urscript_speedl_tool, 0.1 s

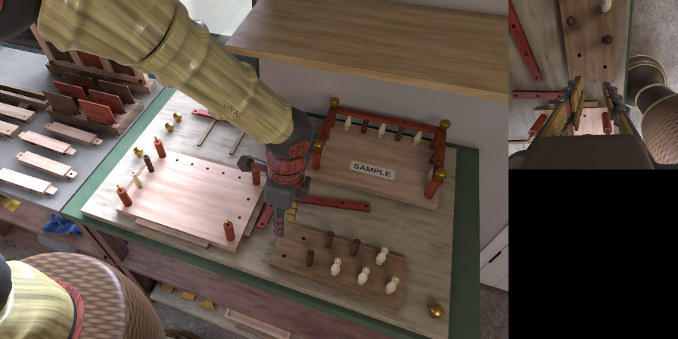R 30 678 404, -1 100 1, -36 1 -93, 32. Camera 1623, -4 77 63, 100 5 0

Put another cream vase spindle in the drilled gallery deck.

speedl(in_tool([0.227, 0.045, 0.001, 0.00, 0.00, 0.00]), a=5)
rq_move(193)
